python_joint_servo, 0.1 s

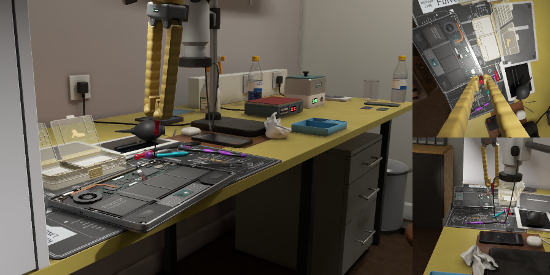R joints 11 28 103 1 41 -86, 867 -159 135, 14 -2 -99, 95 -27 14, 12. Camera 305 569 274, 51 -84 -22, -86 -52 0
arm.servo_j([0.190, 0.494, 1.802, 0.017, 0.707, -1.502])
arm.gripper.move(0.012)

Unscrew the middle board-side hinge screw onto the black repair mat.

arm.servo_j([0.192, 0.492, 1.804, 0.021, 0.706, -1.119])
arm.gripper.move(0.000)
